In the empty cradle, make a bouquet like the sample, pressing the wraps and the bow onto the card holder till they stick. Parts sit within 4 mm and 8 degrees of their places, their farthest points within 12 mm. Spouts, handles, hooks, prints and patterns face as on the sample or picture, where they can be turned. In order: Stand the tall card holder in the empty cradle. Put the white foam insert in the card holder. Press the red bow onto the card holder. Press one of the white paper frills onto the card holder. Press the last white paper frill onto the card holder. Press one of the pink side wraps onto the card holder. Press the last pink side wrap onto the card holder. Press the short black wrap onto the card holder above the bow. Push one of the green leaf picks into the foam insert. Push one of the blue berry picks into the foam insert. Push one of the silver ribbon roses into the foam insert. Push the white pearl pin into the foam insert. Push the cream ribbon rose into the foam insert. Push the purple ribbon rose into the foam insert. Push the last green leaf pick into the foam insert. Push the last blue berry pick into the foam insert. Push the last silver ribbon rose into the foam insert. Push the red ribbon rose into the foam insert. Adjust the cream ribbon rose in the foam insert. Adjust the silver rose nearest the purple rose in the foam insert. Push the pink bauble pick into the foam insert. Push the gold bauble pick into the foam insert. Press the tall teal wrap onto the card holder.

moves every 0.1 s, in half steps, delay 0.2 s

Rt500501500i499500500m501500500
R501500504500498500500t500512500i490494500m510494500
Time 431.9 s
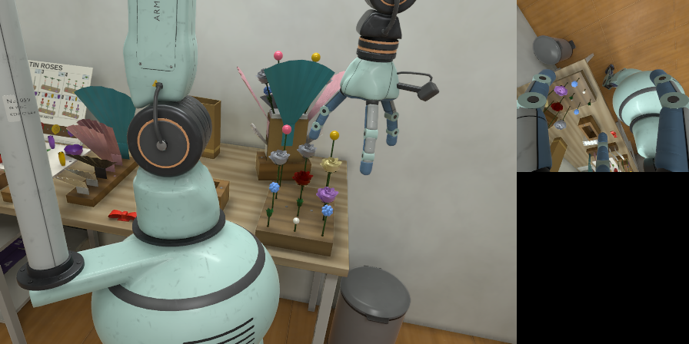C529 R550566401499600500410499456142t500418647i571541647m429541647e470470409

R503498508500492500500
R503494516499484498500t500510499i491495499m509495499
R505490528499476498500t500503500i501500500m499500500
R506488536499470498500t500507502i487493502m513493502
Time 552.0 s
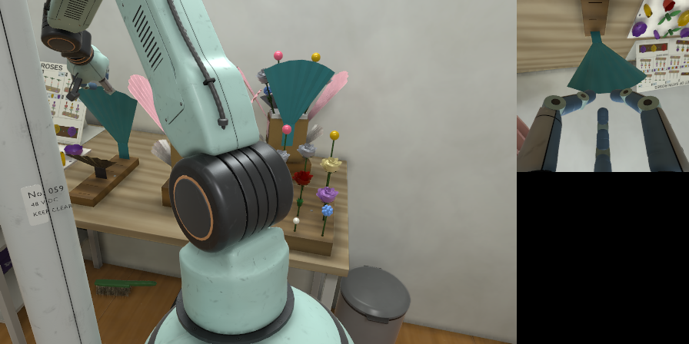C529 R404577499498567574425450543026t500479646i518511647m482510647e458492398

R463594460487512484500
R469592457487510484500
R473590457487510484500
R481574467491508487500
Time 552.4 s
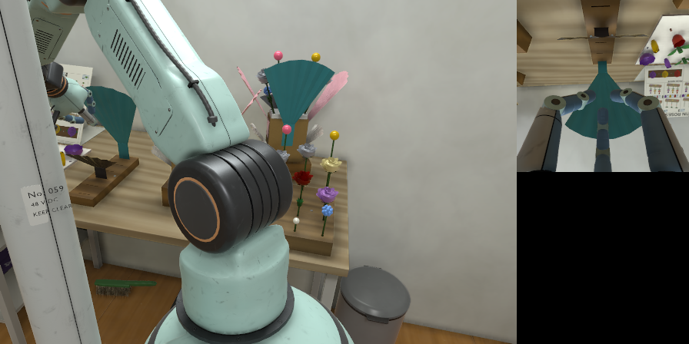C529 R396596492512573568425462554026t500479646i518511647m482510647e443506403

R487558476494504491500
R495540487495502495500
R499526494495502497500
R500516498
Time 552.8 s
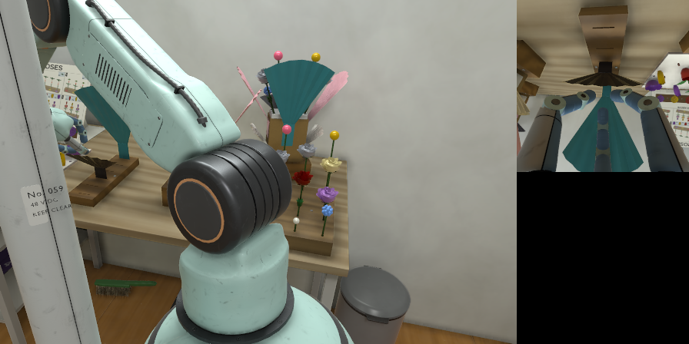C529 R391615483525576560425476562026t500479646i518511647m482510647e434518404

R500510500
hold
hold
hold
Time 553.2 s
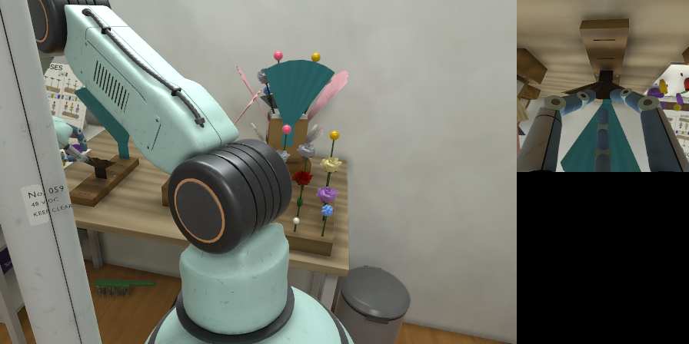C529 R391619482527577558426478563026t500479646i518511647m482510647e432521405

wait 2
R501506506
R504516511
R509530523
R513538532
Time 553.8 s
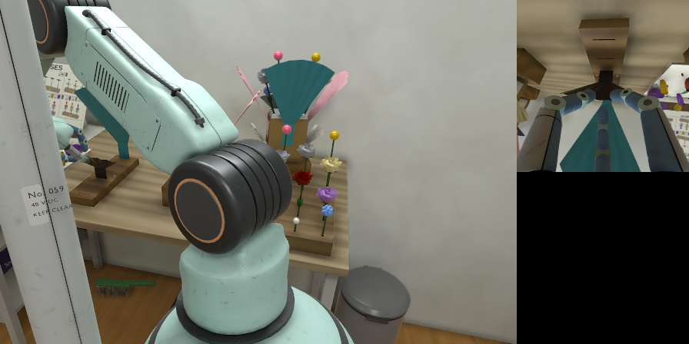C529 R391620483526577558425478563026t500479646i518511647m482510647e432522405

R513540534500500498500
R512534530
R509522523
R505510515
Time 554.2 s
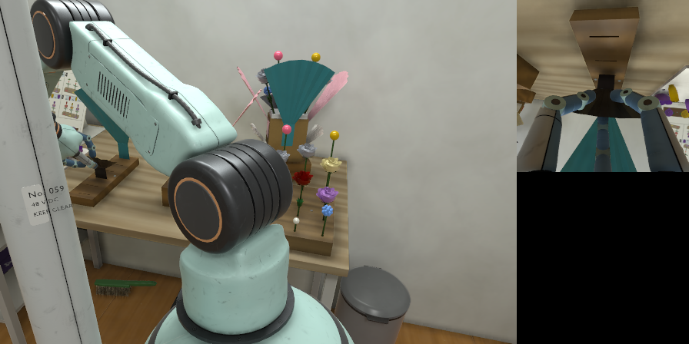C529 R394628490527577558425479563026t500479646i518511647m482510647e432528409

R502504508
hold
hold
hold
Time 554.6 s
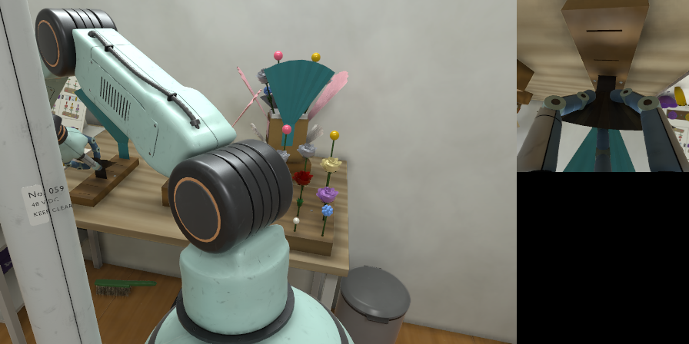C529 R395630493527577558425479563026t500479646i518511647m482510647e432532411

Rt500505500i496497500m504497500
hold
Rt500505500i495497500m505497500
Rt500505500i495497500m505497500
Rt500504500i495497500m505498500
Rt500505500i495497500m505497500
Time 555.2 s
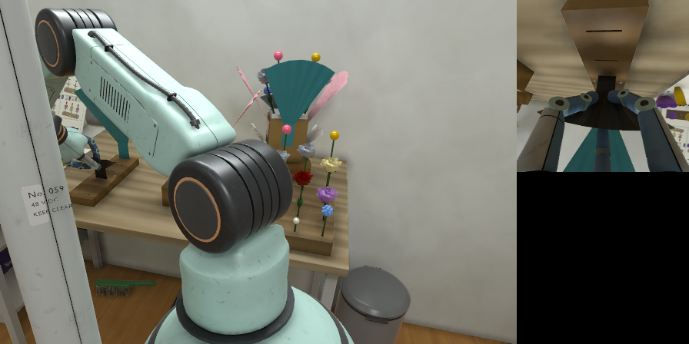C529 R395630493527577558425479563018t500483646i515509647m485508647e432532411

Rt500505500i495497500m505497500
Rt500505500i495497499m505497499
Rt500505500m504498499
Rt500506496i491496494m511494493
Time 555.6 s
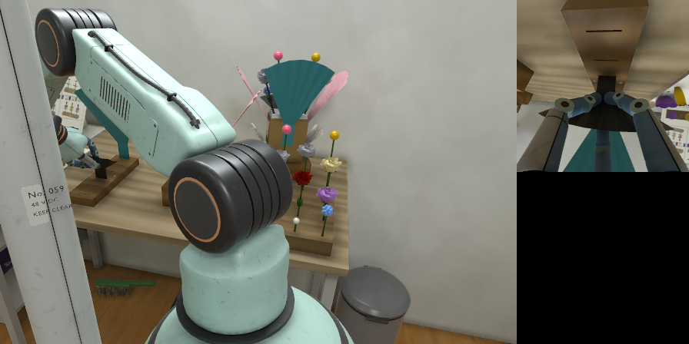C529 R395630493527577558425479563006t500489647i510505647m490506647e432532411

Rt500518488i476488482m526485480
Rt500528478i466481467m537478463
Rt500529477i464481463m538477460
Rt500527480i467482467m535479465
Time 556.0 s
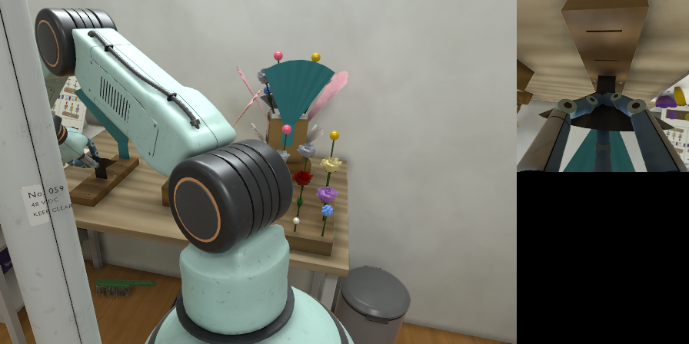C529 R395630493527577558425479563000t500493646i506502645m492505647e432532411

Rt500521485i472485476m530482474
Rt500520487i474486478m528483476
hold
R500496500
R500490500
R502482500
R500472500
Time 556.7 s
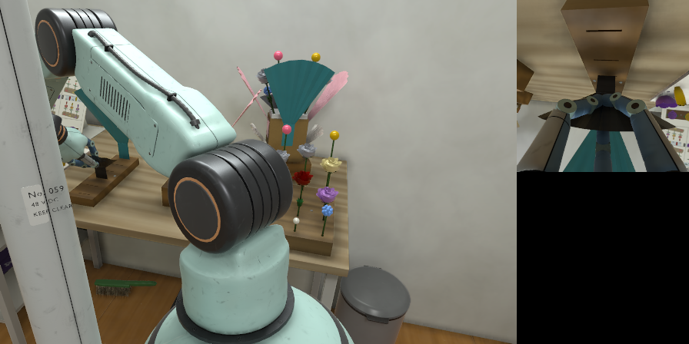C529 R395630493527577558425479563000t500493645i505502645m493504646e432531411

R506462499
R515458495
R534456487
R556460476
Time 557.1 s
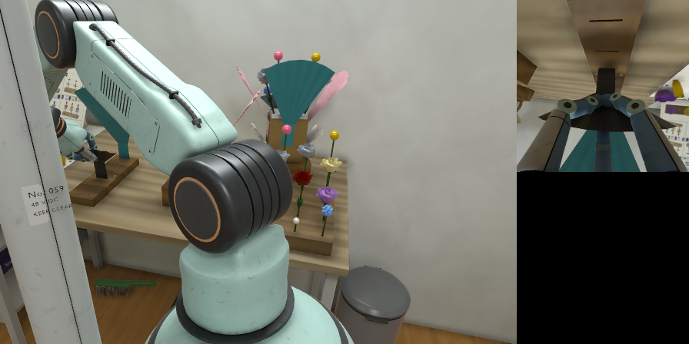C529 R395625492527577558425478563000t500493645i505502645m493504646e434527410

R572466461
R575470448
R576470440t500523483i470484473m531481471
R575472436t500526480i468483468m534479466
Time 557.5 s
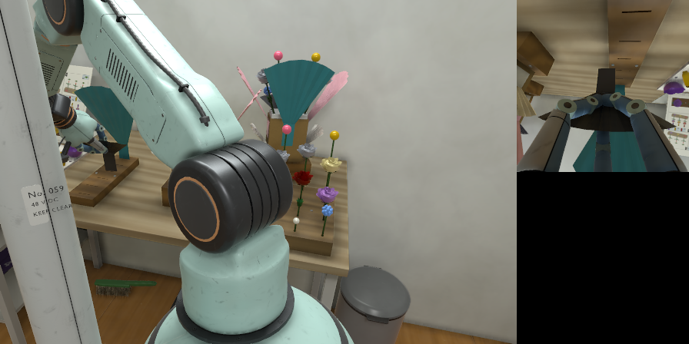C529 R404617489527577559425478563000t500493645i505502645m493504646e441513407

R574472434t500529478i465481464m537478462
R577470436
R578470441498502500500t500528478
R581470449
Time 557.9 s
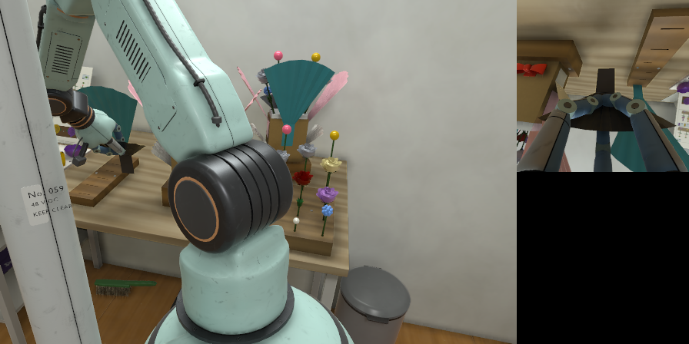C529 R420610475526576559425478562000t500494645i505502645m493504646e451497399

R585470458
R590468472496502499500
R593468485
R593470497t500526480i467482467m534479465
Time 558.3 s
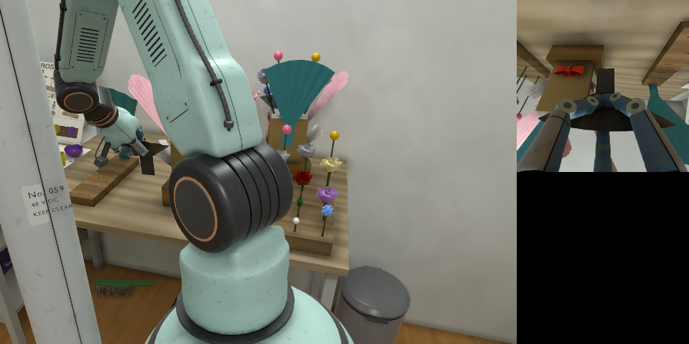C529 R440603462526577558425478563000t500494645i505502645m493504646e463485390

R579476508500500500500t500521486i472485476m529482474
R559486519t500520487i474486478m528483476
R539496523
R524502520
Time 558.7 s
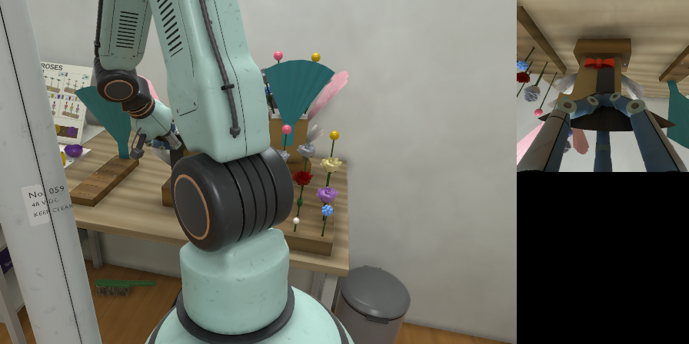C529 R460596461526578557425478563000t500494645i505502645m493504646e475478384

R511504514
R504502507
hold
R500500502
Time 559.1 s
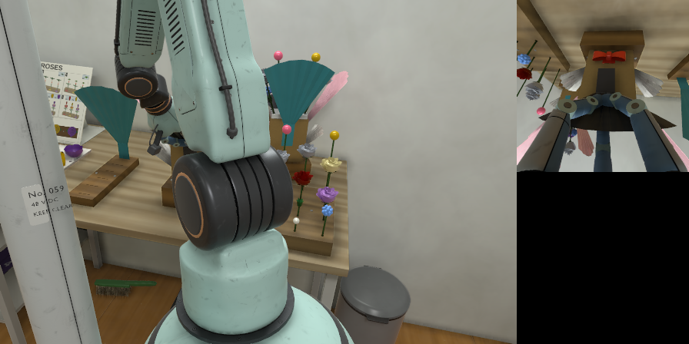C529 R466596465526578557425479563000t500493645i505501645m493504646e477478385

hold
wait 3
R500502502500502502500
R501504506502502502500
R502504508505504503500
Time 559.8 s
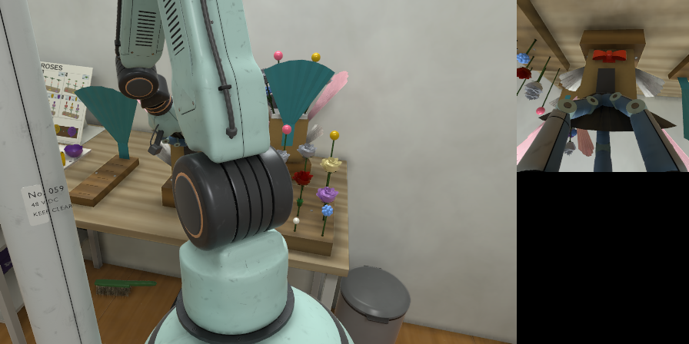C529 R466596465526578557426479563000t500493645i505501645m493504646e477478385

R500506510505504505500
R500504510
R502502512502502502500
R502500508
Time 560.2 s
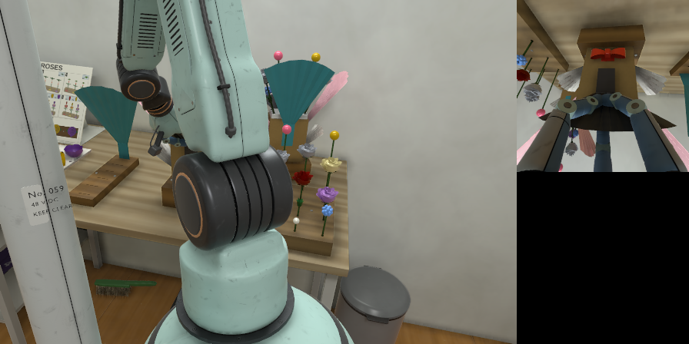C529 R466597466526577558428476564000t500493645i505501645m493504646e477479387

R501500506502500500500
R501500504506500499500
R500500502508500498500
R500500500510500498500
